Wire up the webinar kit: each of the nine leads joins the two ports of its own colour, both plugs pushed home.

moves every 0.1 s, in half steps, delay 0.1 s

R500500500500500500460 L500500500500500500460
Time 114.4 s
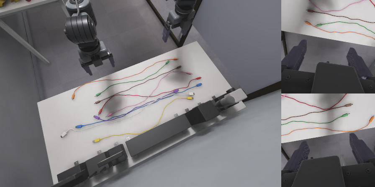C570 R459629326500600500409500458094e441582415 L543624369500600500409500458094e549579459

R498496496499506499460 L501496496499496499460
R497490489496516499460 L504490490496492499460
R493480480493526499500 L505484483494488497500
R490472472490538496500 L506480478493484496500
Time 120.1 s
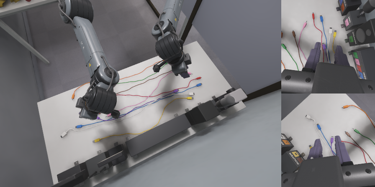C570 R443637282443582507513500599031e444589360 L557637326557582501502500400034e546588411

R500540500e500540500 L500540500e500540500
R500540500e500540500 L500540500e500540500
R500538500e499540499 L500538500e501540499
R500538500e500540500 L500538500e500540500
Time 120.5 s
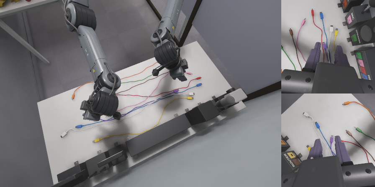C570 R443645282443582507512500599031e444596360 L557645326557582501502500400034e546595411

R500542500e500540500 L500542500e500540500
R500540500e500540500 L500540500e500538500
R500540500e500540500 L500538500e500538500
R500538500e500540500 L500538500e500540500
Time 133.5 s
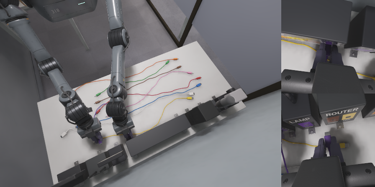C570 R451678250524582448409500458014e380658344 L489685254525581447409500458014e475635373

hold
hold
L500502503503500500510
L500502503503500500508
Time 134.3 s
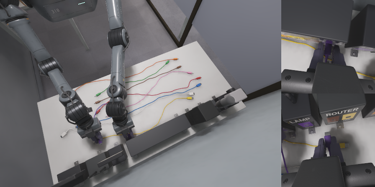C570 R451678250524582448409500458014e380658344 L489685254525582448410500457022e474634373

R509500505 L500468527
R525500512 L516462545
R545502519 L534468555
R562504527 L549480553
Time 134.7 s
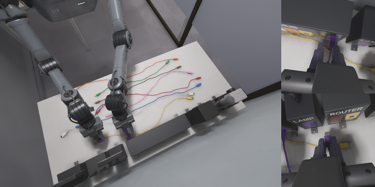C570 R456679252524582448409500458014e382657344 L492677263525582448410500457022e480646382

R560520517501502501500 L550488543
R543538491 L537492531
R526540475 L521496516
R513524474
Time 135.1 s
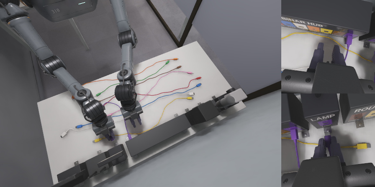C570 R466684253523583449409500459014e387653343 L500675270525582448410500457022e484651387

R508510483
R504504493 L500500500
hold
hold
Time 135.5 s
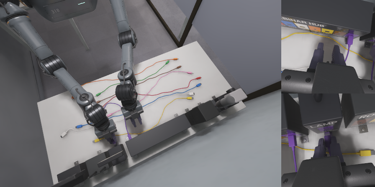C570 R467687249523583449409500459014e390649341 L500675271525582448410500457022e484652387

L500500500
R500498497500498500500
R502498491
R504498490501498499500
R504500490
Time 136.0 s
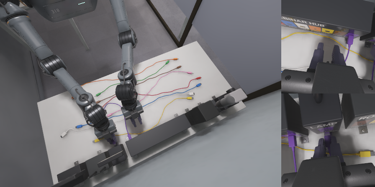C570 R467686249524583449409500458014e391648341 L500676271525582448410500457022e484652387

R504498490499498499500
R505496488
R506494484496500499500
R506492481494502497500
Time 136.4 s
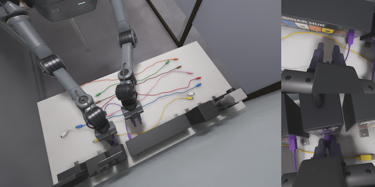C570 R468687247525583450410501457014e392646340 L500676271525582448410500457022e484652387

R507492477
R507490474494500497500
R506488476493500496500
R507486471
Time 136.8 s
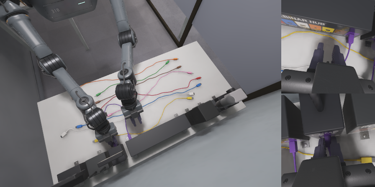C570 R469687246525582449410501457014e393644339 L500676272525582448410500457022e484652387

R509486470
R510486468491502498500
hold
hold
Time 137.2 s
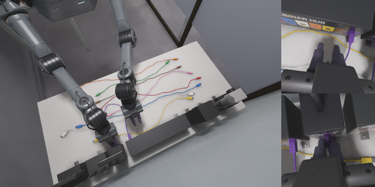C570 R469687245524582449410500457015e394643338 L499676272525582448410500457022e484652387

R509486470491500495500
hold
hold
R505490480494500497500
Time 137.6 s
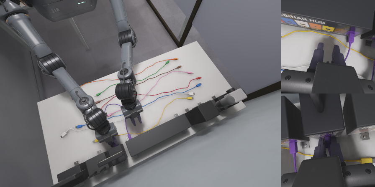C570 R469687245525582449410500457015e394643338 L499676272525582448410500457022e484652387

R502494489497500497500
R500498497499500499500
R499500501500500500500
R499500504
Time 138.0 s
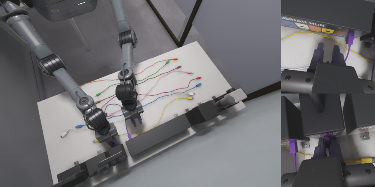C570 R469687245525582449410501457015e393645339 L500676271525582448410500457022e484652387

hold
hold
R499500501
L500500500
R500500500
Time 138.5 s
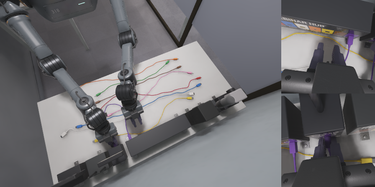C570 R469687245525582449410501457015e393645339 L500675271525582448410500457022e484652387

hold
R499500501500500500510
R499502501500500500508
hold
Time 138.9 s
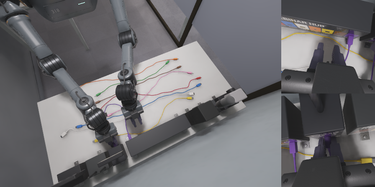C570 R469687245525582449410501457015e393645339 L500675270525582448410500457022e484652387

hold
R500500500
hold
R500498500
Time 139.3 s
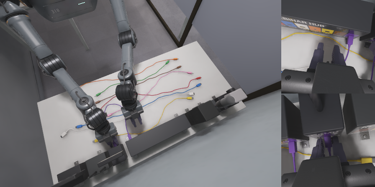C570 R469687245525582449410501457023e393645339 L500675271525582448410500457022e484652387

R496486510 L510502504500494500500
R490472520 L520504510497488500500
R474468522499514501500 L535504518496482499500
R457472517497530500512 L546504523497476497504
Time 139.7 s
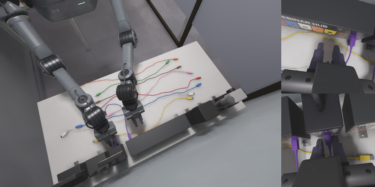C570 R467682248524582448409501458023e390649341 L503676272528581449412500452022e486653389

R447484508496540499500 L558506526497470497500
R442496498493548499500 L566508528496466496500
R442502495492550500500 L574508532496462496500
R443502494493550502500 L577508535496460496500
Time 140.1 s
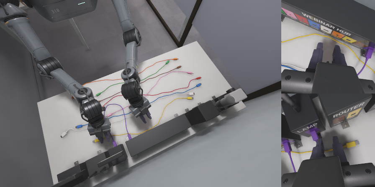C570 R455680250507580440401500489033e383651338 L517677278542579455426500432026e494652392

R442502493493550502500 L578508533496460496500
R440502491493550502500 L576508532497462494500
R442502493494550503500 L574508532497462494500
R443502494494552503500 L574508535497460494500
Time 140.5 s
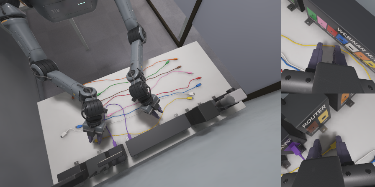C570 R442680248482576438404500528035e382646333 L534679286556576467450500413026e500649393

R443504494494550503500 L574508535498462493500
R443504494494550503500 L572506531498464493500
R447502495496546504500 L559506527498468496500
R453500495496540504500 L549506523498472496500
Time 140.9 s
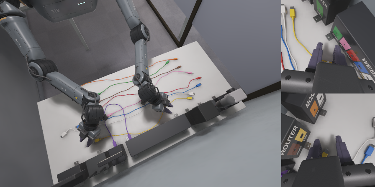C570 R429681247457573446422500562035e387639331 L550681293567573484477500403026e503643390

R464502497497530503500 L536504517500480497500
R474502498499520504500 L525502512500488497500
R487502499500512503500 L513502507500494497500
R497500500
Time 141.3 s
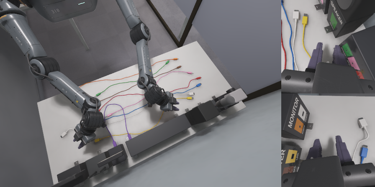C570 R422681246445570455436499577035e392634331 L558682296570571493491499400026e503641388

hold
hold
R499500501 L499500501
B499507507
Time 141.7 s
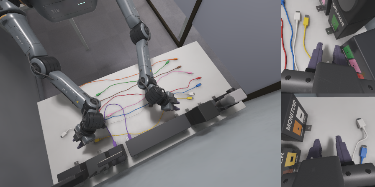C570 R422681246444571456437499578035e392634331 L558682296570571493491500400026e503641388

B499519520
B499528530
B500527528
B500515515
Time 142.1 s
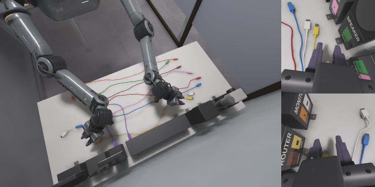C570 R442681252448571453432499573035e408635335 L574682311571570498497500400026e515641400

L486504492500500503500
R478498488
hold
hold
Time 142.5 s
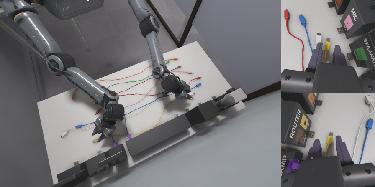C570 R444681253448570452431499573035e409635336 L576682314570571499498500400026e515641401

hold
hold
hold
R493510493 L507512498500500500492
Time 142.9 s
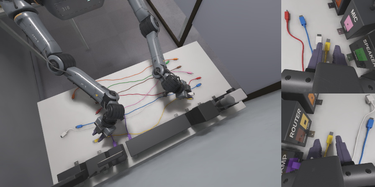C570 R446681254448571452431499573035e409635336 L577682314570571499499500400026e515641401

R490522488 L520524499
R481532482500502500500 L523530499
R478536480499502499500 L520532496
R484542485 L514536497
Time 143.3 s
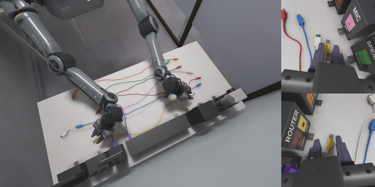C570 R442687250448571452432499573035e410635337 L581687314570571499499500400018e513639398

R491544492 L507538498
R497536497 L503534500
R501524499 L501526499
R501512499 L501514499
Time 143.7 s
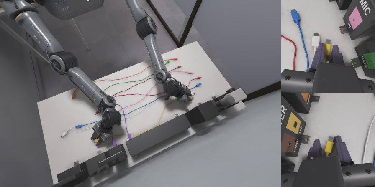C570 R441695249448570452432500573035e412635339 L583695314570571499499500400018e510637395

hold
hold
R501500501500500500465 L499500501500500500481
hold
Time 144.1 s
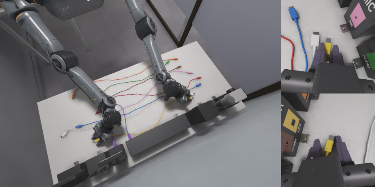C570 R441696249448571452432500573035e412635339 L583696314570571499499500400018e510637395

hold
hold
hold
hold
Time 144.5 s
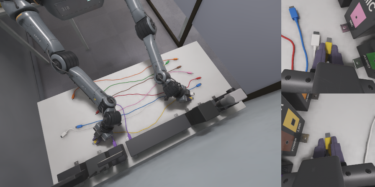C570 R441696249448570452432500573015e413635339 L582696314570571499499500400015e510638395

hold
hold
R501478501 L499476499
R503456503500498500500 L491452498
R503442500500486500500 L470436489500508500500
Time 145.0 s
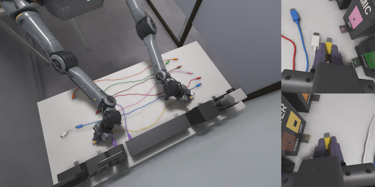C570 R441693249448571452432500573015e412635338 L582692314570571499499500400015e510638395

R500440497500472500500 L442432477500518500500
R494458497500460500500 L411456461501532501500
R491476495501452501500 L387484445501544501500
R488488492501448501500 L378496440500548500500
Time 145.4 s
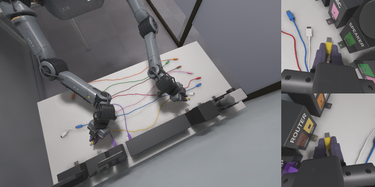C570 R441682249462571441416500554015e397642333 L567681307569571486480500402015e514643402

R490490491500446500500 L378496440500548500500
R493492490499446499500 L380496439501550501500
R494494489499448499500 L378496437501550501500
R492496488500448500500 L378496437500550503500
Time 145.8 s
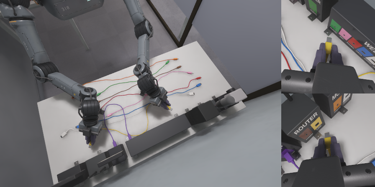C570 R439680247489571431401500516015e379653335 L540680293558572462445501417015e508650404

R492496488500448500500 L377496439500550503500e461512489
R492500485499448499500 L377498439500550500500
R494506483499450499500 L385502438500548500500
R496522478500460500500 L414520440500538503500
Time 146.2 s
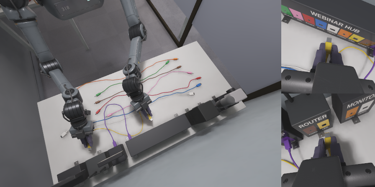C570 R438680244517571432403500476015e375665348 L512679280540572443418501443015e499652401

R502534472500472500500 L447538443500526503500
R511530470501484499500 L482536454500514500500
R514518472 L506522467
R509508484 L512510484
